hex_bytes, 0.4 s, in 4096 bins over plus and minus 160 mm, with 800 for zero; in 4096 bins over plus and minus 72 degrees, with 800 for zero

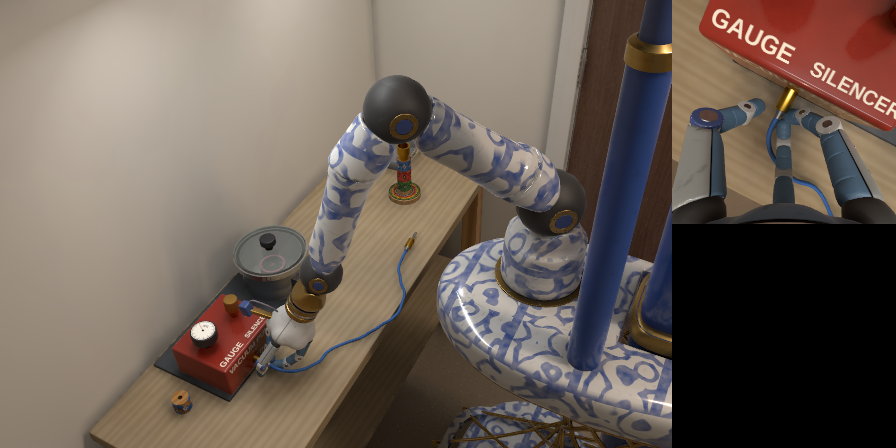R -210 1034 832, -46 89 -1, 48 26 84, 18, tips 0 -33 146, 6 5 146, -9 5 148. Base. Camera 1066, -6 64 76, 100 9 0

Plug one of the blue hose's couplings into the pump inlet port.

7FE8087F7800800800DA98008008007D17DD7F3800800800800800800
